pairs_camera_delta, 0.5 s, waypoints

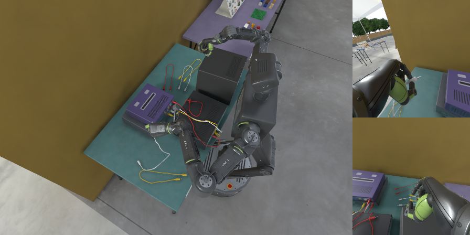R 174 -412 1380, -30 72 63, -69 -62 38, 11, tips 17 29 106, 17 66 108, 6 44 74, -10 40 66, -21 39 59. L -134 55 1184, -36 9 93, 93 -7 36, 0, tips 18 -35 106, 19 -56 108, 6 -45 63, -10 -43 56, -22 -42 51. Base. Camera 1391, 0 -51 -86

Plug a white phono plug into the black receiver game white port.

R: position x=+0 y=+0 z=+0 grip=+1 thumb thumb_x=+0 thumb_y=+0 thumb_z=+0 index index_x=+0 index_y=+0 index_z=+0 middle middle_x=+0 middle_y=+0 middle_z=+0 ring ring_x=+0 ring_y=+0 ring_z=+0 little little_x=+1 little_y=+0 little_z=+0 | L: position x=+44 y=-66 z=-86 rotation rx=+2.7 ry=-0.1 rz=+11.3 grip=-1 thumb thumb_x=+2 thumb_y=-17 thumb_z=-10 index index_x=+4 index_y=+17 index_z=-13 middle middle_x=+0 middle_y=+0 middle_z=+0 ring ring_x=+0 ring_y=+0 ring_z=+0 little little_x=+0 little_y=+0 little_z=+0 | base forward=+0 left=+0 turn_left=+0.0
